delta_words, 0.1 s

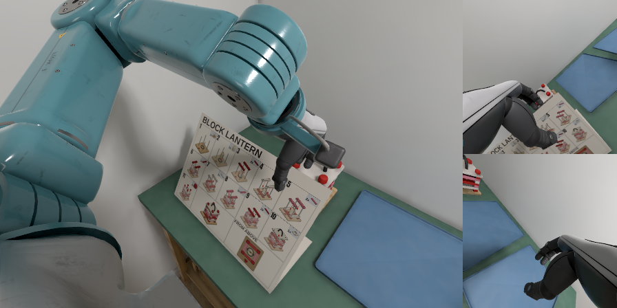R 589 349 -43, 0 100 0, 55 0 83, 50, tips 15 14 124, 24 79 125, 6 79 125. L 103 264 258, 0 100 0, -70 0 -72, 60, tips 15 -9 124, 21 -84 126, 4 -84 125. Base. Head 44 41. Camera 613, 0 66 75, 100 0 0

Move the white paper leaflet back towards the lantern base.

done
